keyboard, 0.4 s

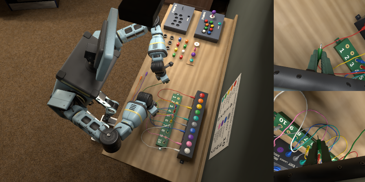R 98 1282 553, 29 96 -3, -58 20 79, 11. L 198 1290 808, 37 93 9, 34 -5 -94, 11. Base. Camera 1396, -1 87 49, 100 1 0

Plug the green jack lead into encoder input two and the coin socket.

R> d75 r10 w54 i9 e7 l11 x11 L> d51 r7 s13 e14 x10
